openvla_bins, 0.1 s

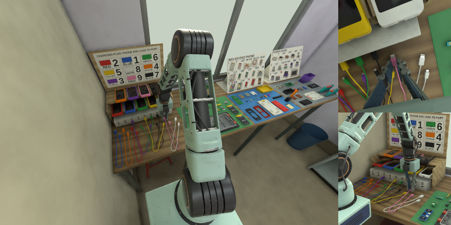R -33 39 884, -2 62 79, 96 -20 18, 15. Base. Camera 708, 0 -68 -74

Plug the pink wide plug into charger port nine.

135 124 129 128 126 126 13 128 128 128
